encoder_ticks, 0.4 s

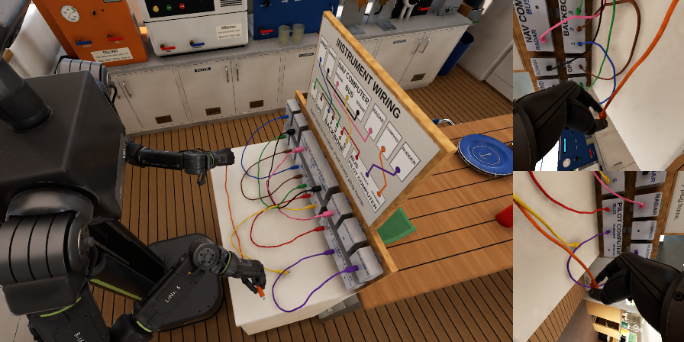R joints -16 29 -24 126 -32 -75 13, 385 -274 896, 15 -66 -74, 98 19 2, 2, tips 12 30 105, 14 52 105, 6 38 53, -8 35 47, -18 35 43. L joints -17 12 -25 118 -46 -72 8, 381 227 868, 10 69 -72, -99 15 0, 2, tips 10 -29 104, 13 -50 106, 5 -37 52, -9 -35 47, -18 -35 43. Torso joints 832. Base. Camera 353 -406 1661, 13 56 -82, 97 -24 -1
1871,2378,1772,3479,1688,1192,2198,2,12,30,105,14,52,105,6,38,53,-8,35,47,-18,35,43,1857,2187,1768,3390,1529,1227,2144,2,10,-29,104,13,-50,106,5,-37,52,-9,-35,47,-18,-35,43,832,0,0,2048

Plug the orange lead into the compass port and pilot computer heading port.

1881,2549,1854,3552,1926,1325,2123,0,14,48,97,16,35,99,6,37,54,-8,36,47,-18,34,43,1906,2192,1689,3464,1626,1249,1957,0,12,-47,97,17,-32,97,5,-37,52,-9,-36,46,-18,-34,44,832,0,0,2048
